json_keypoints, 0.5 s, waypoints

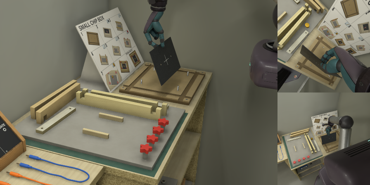R 508 -147 203, -58 0 -82, 82 -1 -58, 0, tips 15 46 123, 23 60 124, 7 58 124, -10 43 56, -22 42 51. Base. Camera 134 1229 630, 29 -87 -41, -94 -34 4
{"arm": {"points": [577.6, -147.4, 301.3, 500.0, -147.2, 209.2, 516.3, -147.3, 197.6], "thumb": [15.0, 46.4, 122.8], "index": [22.6, 60.4, 123.9], "middle": [6.7, 58.5, 124.1], "ring": [-10.0, 42.7, 56.1], "little": [-22.0, 42.0, 51.0]}, "base": [0.0, 0.0, 0.000]}

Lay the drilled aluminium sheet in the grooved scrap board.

{"arm": {"points": [562.8, -241.9, 278.1, 485.1, -242.2, 186.1, 501.4, -242.2, 174.5], "thumb": [14.1, 58.3, 117.6], "index": [22.3, 55.0, 122.2], "middle": [6.1, 51.5, 121.1], "ring": [-10.3, 42.0, 56.4], "little": [-21.3, 41.2, 50.7]}, "base": [-0.5, 0.5, 0.000]}
